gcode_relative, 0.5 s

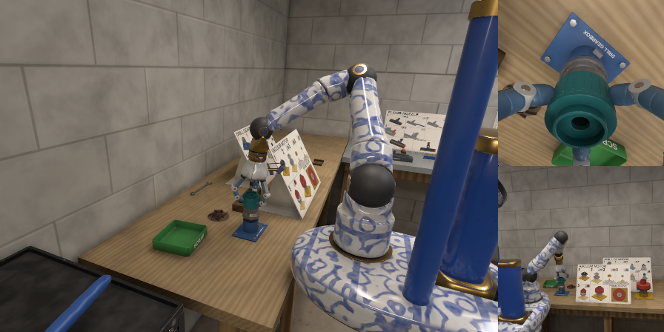R 420 -99 981, 10 2 -99, -17 99 0, 52, tips 0 -34 140, 30 18 139, -28 17 136. Base. Camera 78 744 1416, 37 -87 -32, -92 -40 3

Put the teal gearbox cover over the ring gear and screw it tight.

G91 G1 X-0.4 Y-0.2 Z-11.4 A0.0 B0.0 C0.0 S36.9
